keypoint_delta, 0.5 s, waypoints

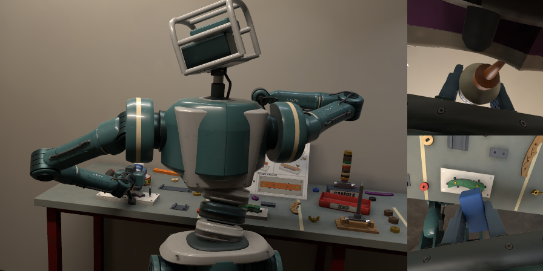R 205 361 1414, 0 100 1, 98 0 19, 30. L -237 496 1576, 18 1 98, -98 1 18, 39. Base. Camera 1388, 1 21 98, 100 -5 0

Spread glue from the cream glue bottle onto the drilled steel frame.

R500500500509500501492500498 L529500492506499499495500501 B500500500
